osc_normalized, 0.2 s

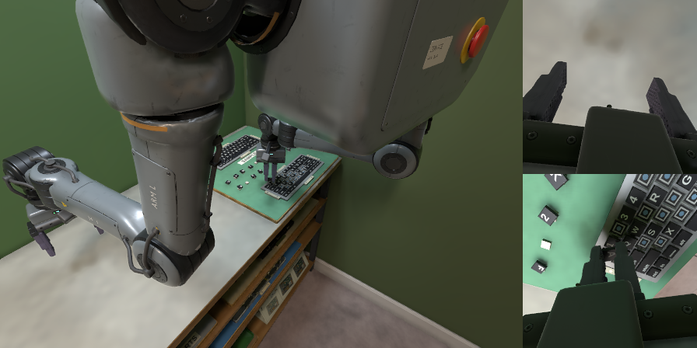R 363 -167 57, 0 1 -100, -67 -74 -1, 15. L 433 409 104, 0 0 -100, 0 -100 0, 94. Base. Camera -187 342 606, 62 -53 -58, -65 -76 0

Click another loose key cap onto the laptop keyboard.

[-0.131, -0.104, -0.016, -0.003, 0.010, 0.235, 0.83, 0.000, 0.000, 0.000, 0.000, 0.000, 0.000, -1.00, 0.000, 0.000, 0.000]
